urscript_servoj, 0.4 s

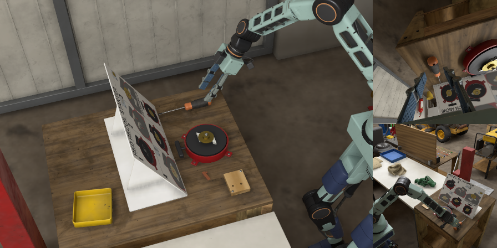R joints 46 38 -6 97 54 36 -94, 507 -403 72, 54 1 -84, -1 100 0, 55. Torso joints 394. Base. Camera 886 922 1434, -14 -65 -75, -97 26 -4
servoj([0.8101, 0.6671, -0.1098, 1.6896, 0.9471, 0.6311, -1.6412])
rq_move(153)
set_torso([0.394])
set_base([0.000, 0.000, 0.0000])

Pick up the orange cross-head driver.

servoj([0.9020, 0.6770, -0.0219, 1.7240, 1.0566, 0.6041, -1.7943])
set_base([0.000, 0.000, -0.0001])
